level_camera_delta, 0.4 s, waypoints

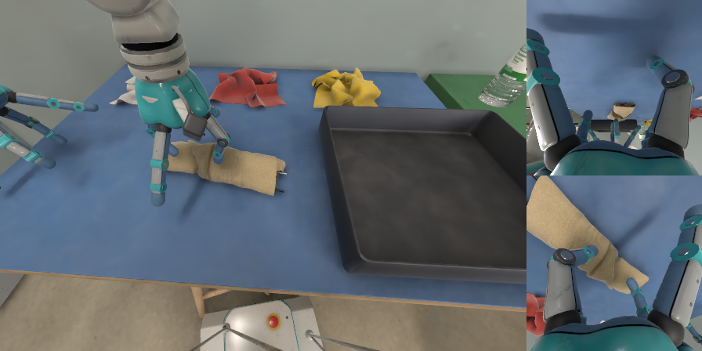R -109 227 224, 1 100 -1, -97 1 23, 61, tips 0 -38 124, 96 0 109, 0 37 123, -95 0 109. L -351 234 241, 46 89 -3, -57 33 75, 109, tips 0 62 123, 96 0 108, 0 -61 123, -94 0 111. Base. Head -9 52. Camera 280, 0 79 62, 100 0 0

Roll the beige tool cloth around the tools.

R500503500500501500499t500501500i500500500m500501500r498500498 L500500500500500500501t500500500i500500501m500500500r498500498 B500500500
